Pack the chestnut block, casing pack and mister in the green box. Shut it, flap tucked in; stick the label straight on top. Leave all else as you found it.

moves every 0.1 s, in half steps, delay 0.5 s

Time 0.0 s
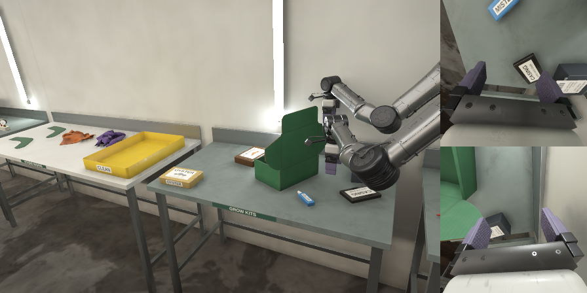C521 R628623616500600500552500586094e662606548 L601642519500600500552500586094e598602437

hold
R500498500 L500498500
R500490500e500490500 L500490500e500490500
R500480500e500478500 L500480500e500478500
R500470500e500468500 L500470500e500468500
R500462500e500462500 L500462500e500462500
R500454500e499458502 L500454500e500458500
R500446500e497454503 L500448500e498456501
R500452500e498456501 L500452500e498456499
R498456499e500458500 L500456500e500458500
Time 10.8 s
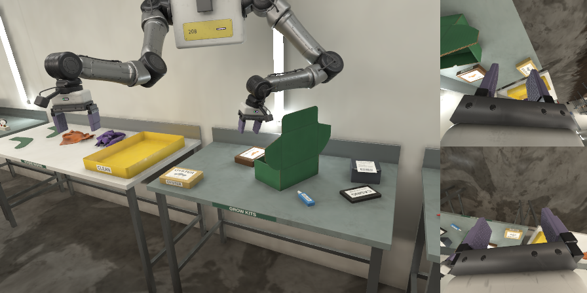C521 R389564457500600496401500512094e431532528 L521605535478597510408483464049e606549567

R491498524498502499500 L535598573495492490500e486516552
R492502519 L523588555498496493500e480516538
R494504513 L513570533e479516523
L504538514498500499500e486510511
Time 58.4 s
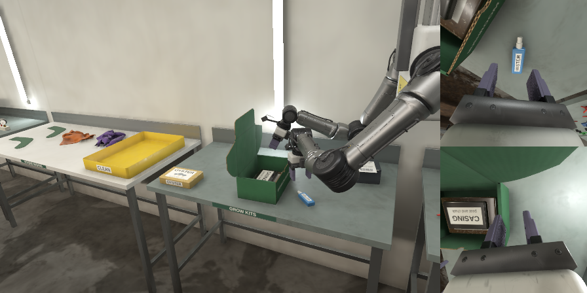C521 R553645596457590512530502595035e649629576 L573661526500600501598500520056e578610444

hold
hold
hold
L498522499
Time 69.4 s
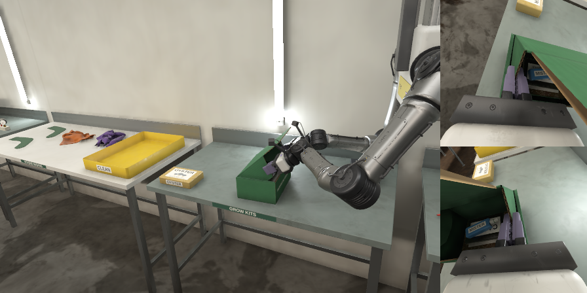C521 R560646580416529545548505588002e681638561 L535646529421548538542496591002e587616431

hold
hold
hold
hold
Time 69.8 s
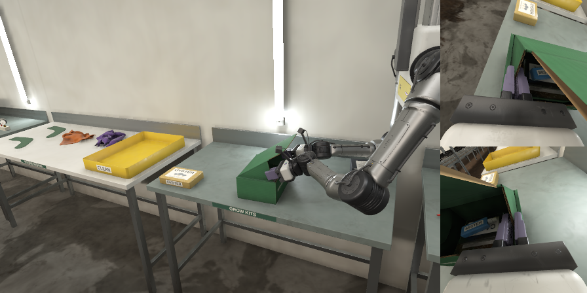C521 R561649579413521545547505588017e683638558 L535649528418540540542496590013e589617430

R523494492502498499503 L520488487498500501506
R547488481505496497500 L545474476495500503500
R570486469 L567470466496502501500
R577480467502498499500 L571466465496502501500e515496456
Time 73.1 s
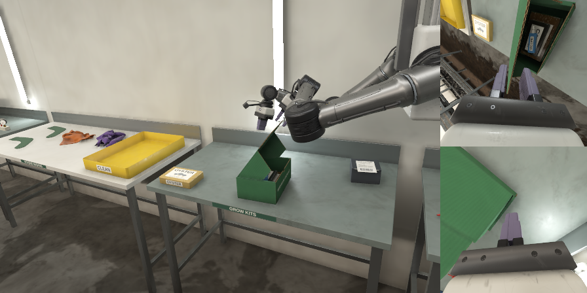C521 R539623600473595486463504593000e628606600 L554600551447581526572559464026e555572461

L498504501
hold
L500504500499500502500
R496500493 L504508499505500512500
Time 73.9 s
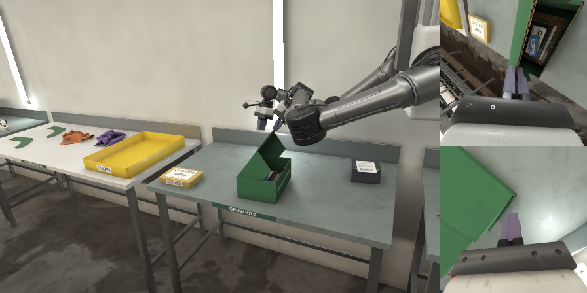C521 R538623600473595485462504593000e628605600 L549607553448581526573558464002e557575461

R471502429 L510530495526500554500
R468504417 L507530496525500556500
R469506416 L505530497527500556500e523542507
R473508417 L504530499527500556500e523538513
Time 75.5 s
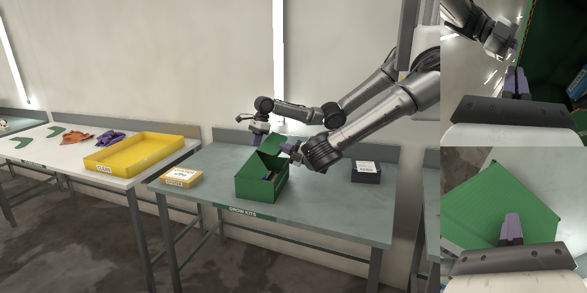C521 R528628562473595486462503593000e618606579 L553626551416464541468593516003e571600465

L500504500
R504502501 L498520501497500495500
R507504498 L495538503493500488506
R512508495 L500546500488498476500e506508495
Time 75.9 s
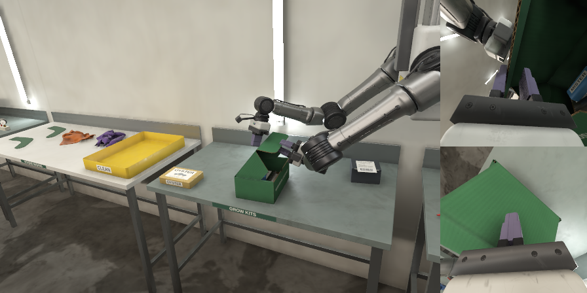C521 R527628562473595485462504593000e618606579 L553625551416464541468593516028e570600465

R515508492 L505544497483498466510e499502489
R515510492 L505540497480500461500e495498482
R512510493 L503538497480500456500e494496479
R512508493 L503534497478500454500e491492481
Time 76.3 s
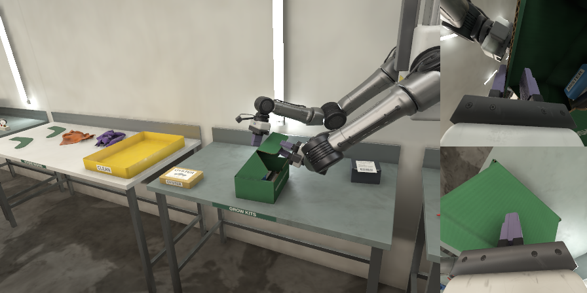C521 R528629562473595485462504593000e618607579 L552629552415468542472595514028e572601465

R512508493 L501532496478500456508
R512510493 L501532498478500456500
R515512492 L501530498478500454500
R517514491 L502530499478500456500
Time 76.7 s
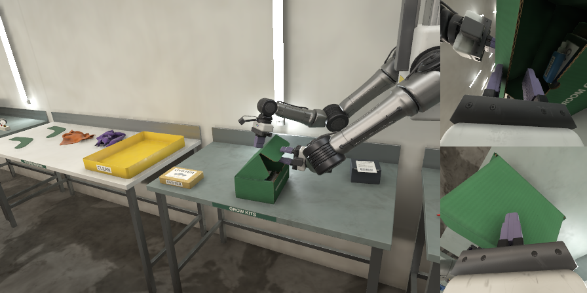C521 R531631560473595486462503593000e621609579 L554638551410499544499600501039e571601462

R517518491 L502530499479500458500e487482500
R517520491 L501528498483500466500
R517520491 L498524499488500476500
R517520491 L500522500493500488500
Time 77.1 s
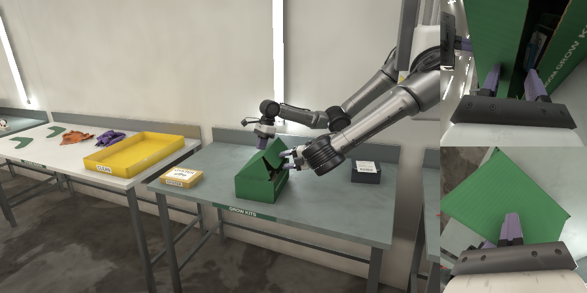C521 R534633559473595486462503593000e624612578 L555645550416535541532594485047e569600459

R516520490 L501518498497500495500
R512514493 L501510498
hold
R505504497
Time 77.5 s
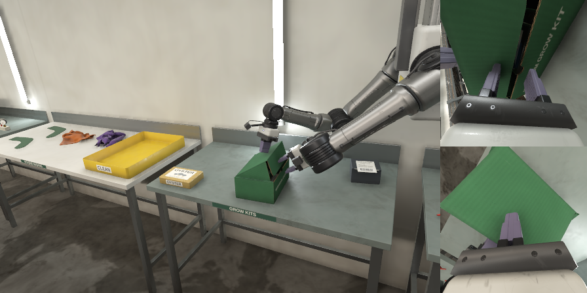C521 R537636557473595486462503593000e627615578 L556652550428560536553580474046e568598459

hold
R503504497
R501510498 L498490499
R499518498 L501482496
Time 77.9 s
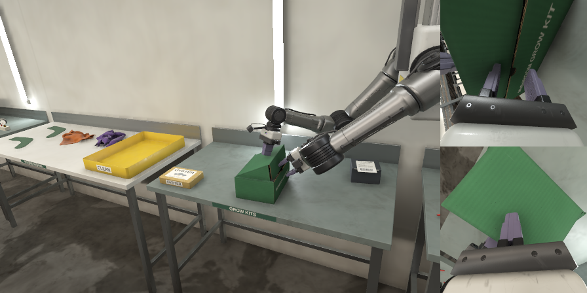C521 R539638556473595486462503593000e629616578 L557655550430562535555579473046e569599459

R502532494 L514472489
R509542490 L525464485
R514546489 L534468483
R514548488 L532474484
R512544489 L522482488e495494496
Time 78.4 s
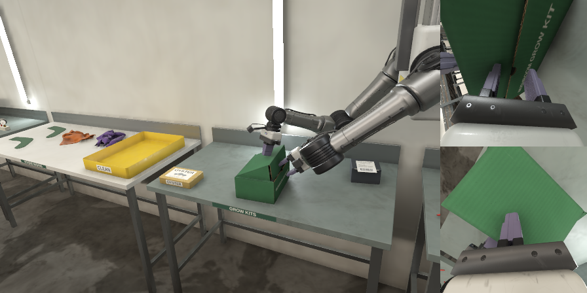C521 R539640556473595486462503593000e629616577 L558653549430562535556578473046e568598459

R509536492 L515488492
R504522495 L507492496
hold
hold
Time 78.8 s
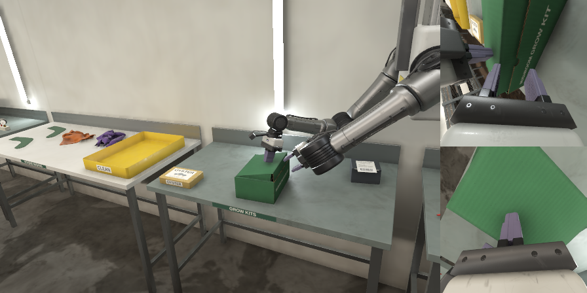C521 R541649554473595486462503593000e632619576 L564646546429562535555579473047e567598456

hold
R500474500 L505496497
R500452500 L514494496500502500496
R499456502 L534496498502516501500
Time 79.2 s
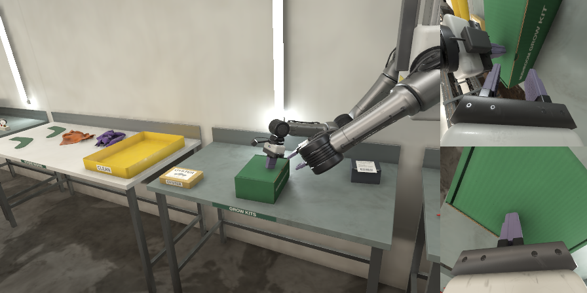C521 R542654553473595486462503593000e634621575 L566645545429562535555579473047e567597456

R501476504 L559500499504532501492
R503490503 L585504496504546499500
R503496505 L602508495506554500491e497496476
R501498504500498500500 L610512495508558502500e499498483
R500500506 L614516496510560503495e502502486
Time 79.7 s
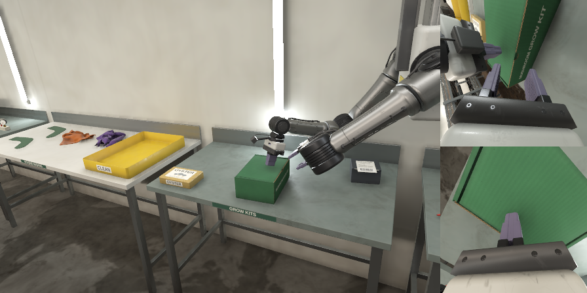C521 R542647553473595485462503593000e633620576 L568644544430561536554579472047e567597454

R503500505 L616520495510562503500e505508491
R503500505 L619522492510562503500e505510497
R503500505500498500500 L619524492510560503500e509512505
R502498507501498502500 L620526490509560505500e511514514
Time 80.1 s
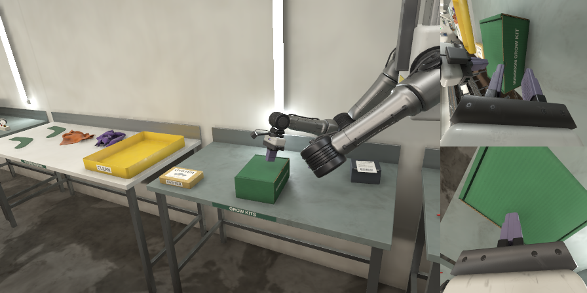C521 R542645554473595485462504592000e633619577 L587645543447559561541581458035e567597450

R502500507 L620530488508560507500e517524511
R503502505 L619530487509558505500e528536504
R501504504499498502500 L600526488507548504500
R501506504 L572522490505536504500
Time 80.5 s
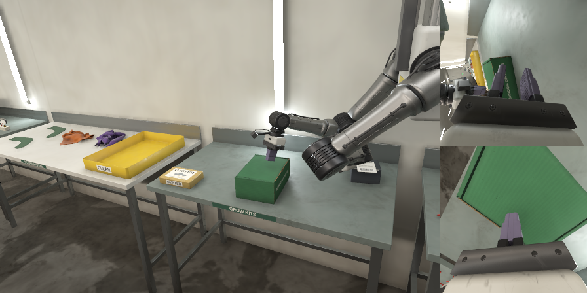C521 R543645555473595485461504592000e633620578 L613649542479553582518585450030e568599449

L537512496503518503500
L511504499
hold
L498500499500500500500
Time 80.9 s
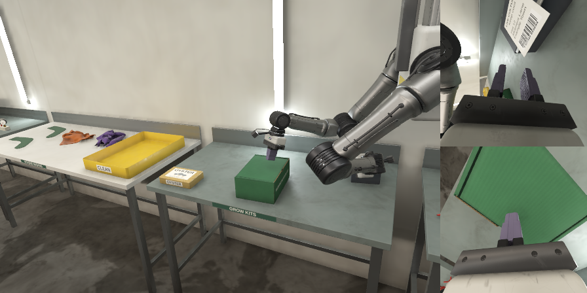C521 R543645557472595485460503592000e634620579 L638655539514547587493588454030e573605451

hold
L501502504
L506512523500502500500
L511522541
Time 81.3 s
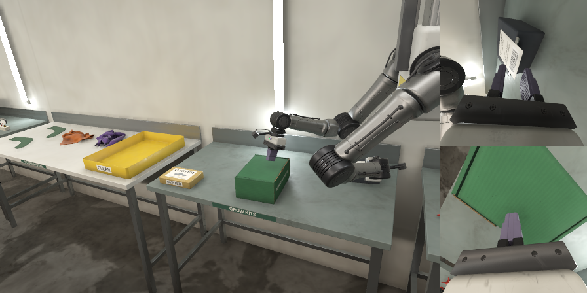C521 R543646557472595485460503592000e634620579 L645657538524546586486589457030e574606453

L512522543
L509516534500500500487e513508533
L505506518
L502494509500500500470
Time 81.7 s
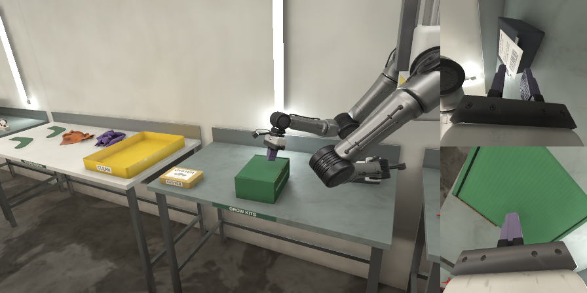C521 R543646557472595485460503592000e634620579 L646658540524546586485589457030e575607454

L501488502
L501488502
hold
hold
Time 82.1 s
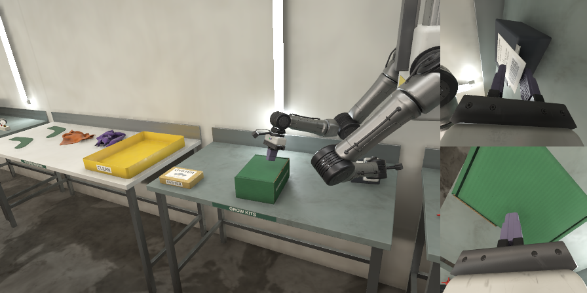C521 R543646557472595485460502592000e634620579 L648662548525545586485589457030e577609461

hold
L498500499
hold
hold
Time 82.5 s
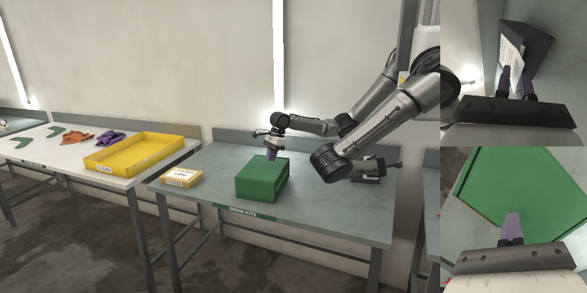C521 R543646557472595485460503591000e634620579 L648660547525546586485589457006e577608462

L501484502
L503466509
L506452516
L506442521e482468539
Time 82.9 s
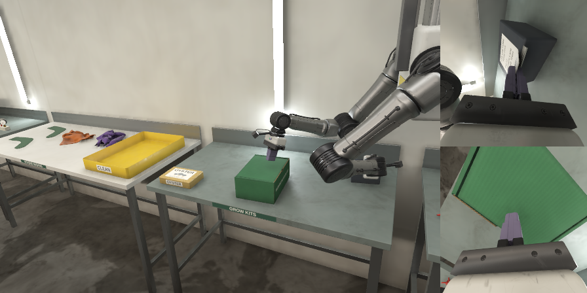C521 R543646557472595485460503592000e634620579 L648660548525545586485589457000e577608462

L505428518e477458543
L503420511e474452538
R499494504502494499500 L491434503
R499490510505488497500 L473452500
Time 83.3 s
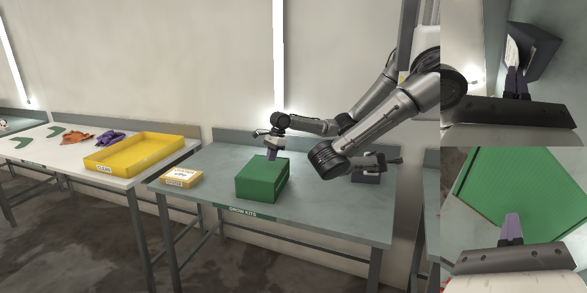C521 R543646557472595485460503592000e634620579 L649653550525545586485589457000e575605465

R496490520507478496500 L435472495
R496490528509466492500 L403486490500502500500
R494490534509464492500 L383492488
R495490538511466493500 L378492491499502502500e459432434
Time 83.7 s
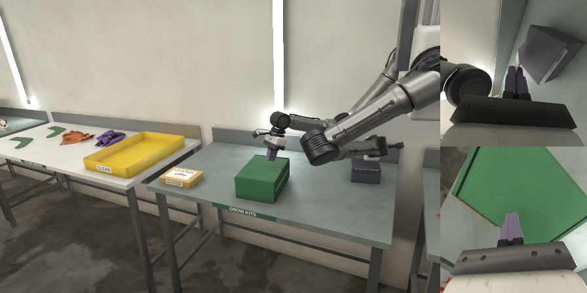C521 R543645557473595485458502591000e634620579 L649638552525545586485589457000e569595473

R497492537511468493500 L381492494499504502500e467432442
R498490535511470493500 L380492497498504501500e475442444
R497490532508472494500 L379492501496502501500e482450455
R497492532508474494500 L380494504495502503500
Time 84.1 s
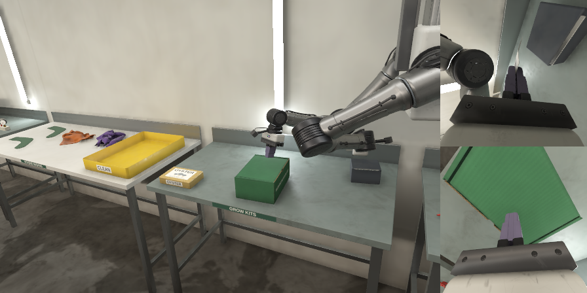C521 R542643563480597486440499580000e630615585 L630634551525546585485589457000e560584462

R499490533508476494500 L379494506495504503500
R499490531508480494500 L379494508495504503500
R498490529508482494500 L378494510495504503500
R498492529508482494500 L379496514495504503500
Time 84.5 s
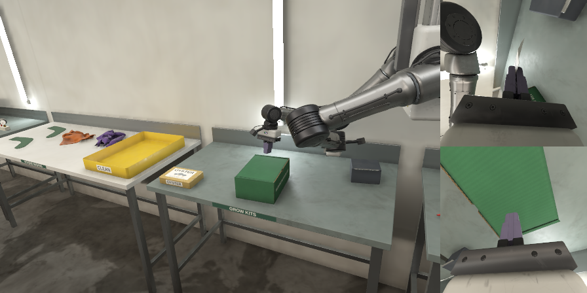C521 R542641571488599490423497564000e626610590 L603632550527548584483588456000e554571450

R500492527506482495500 L380498518493506502500
R501494523506484495500 L383496521493506502500
R501496519506486495500 L382498523493506502500
R500500513506488495500 L386502524493504502500
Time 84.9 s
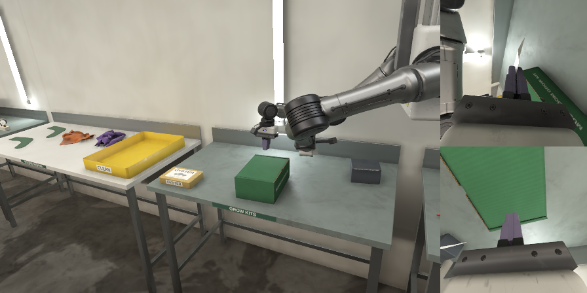C521 R541639577494600494413497550000e624605594 L577631552528551581480586453000e552563446

R502506501503490497500 L408506521493504502500
R505512491503494497500 L435510516495502503500
R503510490 L466508509
hold
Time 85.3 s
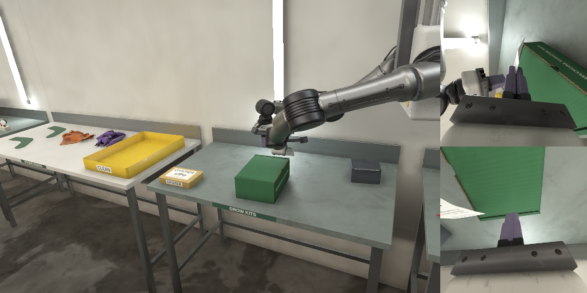C521 R541638583498600498408499539000e622602597 L551630556531555577476583450000e552561453

L500502500
R500500500
R501502498 L501504498
R502508488500498500500 L495522488498500501500
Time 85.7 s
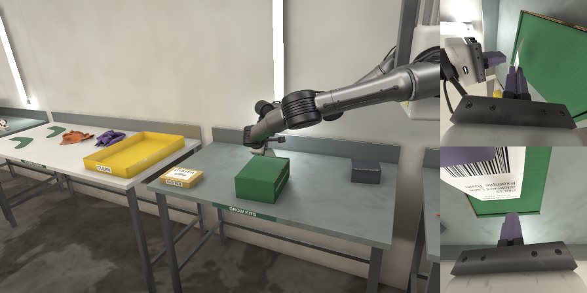C521 R542639582500600500406500534000e622602596 L536631560532558575474581448000e553564462

R502514478 L491542481
R502522465 L489552474499500502500
R498528458 L488552471
R493534454 L488548476
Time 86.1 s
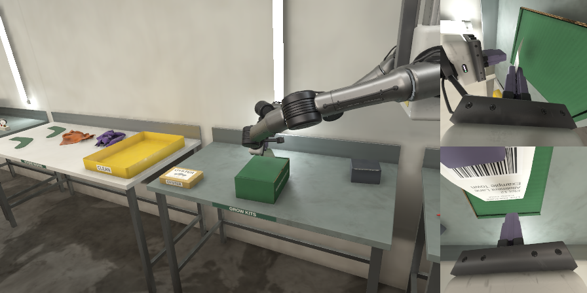C521 R542639582500600500406500534000e622602596 L536632560532558575474581447000e553564462

R490536457 L491544483
R492538471 L495540490
R494538484 L497534495
R496534493 L500520500
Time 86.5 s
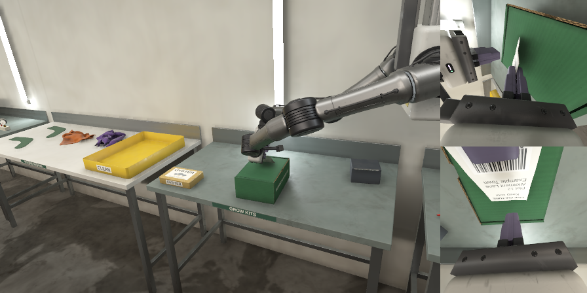C521 R542644575500600500406500533000e621604592 L533642554531559574473580447000e555571461

R499526498 L502506501500500500510
R500514500 L499498502500500500508
hold
hold
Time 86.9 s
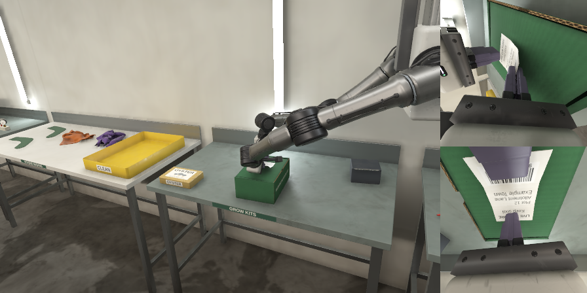C521 R540652568500600500406500533000e620605586 L532650551531559574473580447000e558578462

hold
L501500498
hold
hold
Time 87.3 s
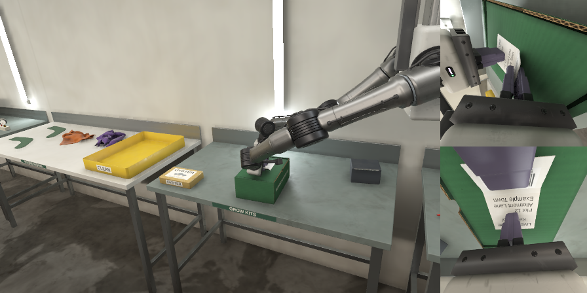C521 R540655568500600500406500533000e619605585 L532651552531559574473580447010e558579462

hold
hold
R500506500
hold
